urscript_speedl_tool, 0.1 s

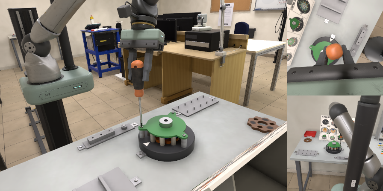R -23 162 501, -15 93 -33, -90 1 43, 33. Base. Camera 389, -2 40 92, 100 6 0

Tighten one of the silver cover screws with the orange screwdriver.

speedl(in_tool([0.000, 0.000, 0.000, 0.00, 0.00, 0.00]), a=5)
rq_move(252)
set_base([0.000, 0.000, 0.00])
